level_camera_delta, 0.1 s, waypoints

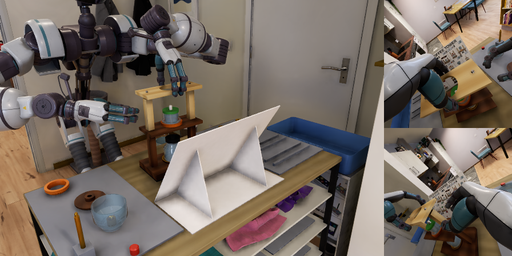R -221 326 969, 79 26 55, 57 0 -82, 42, tips 21 27 153, 30 89 155, 6 89 154. L -88 274 1057, -1 100 0, -57 0 82, 90, tips 22 -2 154, 34 -112 155, 9 -112 154. Base. Camera 588, -1 38 93, 100 3 0

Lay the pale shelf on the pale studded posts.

R499500499t500500500i500500500m500500500 L500506500500499498485t501471500i499514500m500515498 B500500500
